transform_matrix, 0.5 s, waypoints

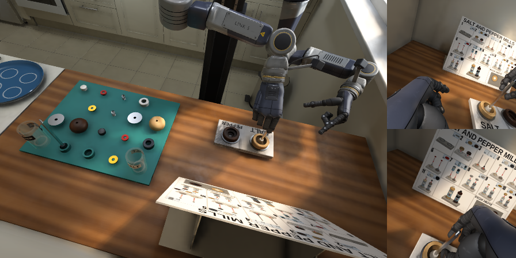R 505 227 976, 2 21 -98, 100 -6 1, 11, tips 15 29 124, 15 65 125, 7 44 74, -10 40 66, -22 39 60. L 403 391 950, 30 -81 -50, -94 -34 0, 72, tips 15 12 123, 15 -106 124, 6 -44 74, -10 -40 66, -22 -39 59. Base. Camera 928 48 1463, -57 -8 -82, -24 97 7
right matrix: 0.058 0.998 0.018 0.505 0.976 -0.061 0.208 0.227 0.209 0.006 -0.978 0.976; gripper: 0.011; thumb: 0.015 0.029 0.124; index: 0.015 0.065 0.125; middle: 0.007 0.044 0.074; ring: -0.010 0.040 0.066; little: -0.022 0.039 0.060
left matrix: 0.168 -0.940 0.297 0.403 -0.472 -0.341 -0.813 0.391 0.865 -0.003 -0.501 0.950; gripper: 0.072; thumb: 0.015 0.012 0.123; index: 0.015 -0.106 0.124; middle: 0.006 -0.044 0.074; ring: -0.010 -0.040 0.066; little: -0.022 -0.039 0.059
base: 0.000 0.000 0.000

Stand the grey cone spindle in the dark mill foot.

right matrix: 0.057 0.998 0.018 0.531 0.976 -0.059 0.209 0.142 0.209 0.006 -0.978 1.007; gripper: 0.010
left matrix: 0.168 -0.940 0.297 0.403 -0.473 -0.341 -0.812 0.391 0.865 -0.004 -0.502 0.950; middle: 0.006 -0.043 0.075; little: -0.021 -0.039 0.060
